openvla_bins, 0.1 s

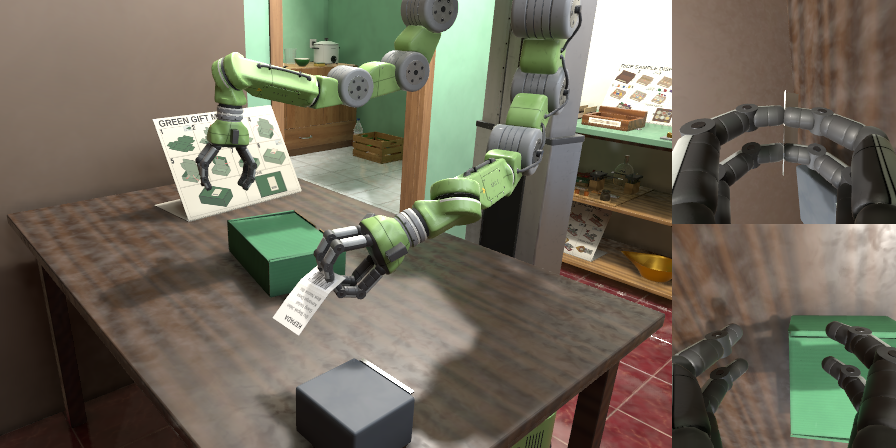R -263 -98 1313, -13 95 30, 88 -3 48, 73, tips 18 -44 147, 18 45 146, -18 45 146, -18 -44 147. L -23 85 881, -87 48 -11, 37 79 49, 0, tips 18 5 129, 18 -6 130, -18 -6 130, -18 6 130. Base. Camera 544, 2 -94 -35

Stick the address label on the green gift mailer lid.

128 128 128 128 128 128 149 128 128 128 128 128 128 128 128 128 128 128 128 119 121 141 131 130 127 0 128 128 128 128 128 128 128 128 128 128 128 128 128 128 128
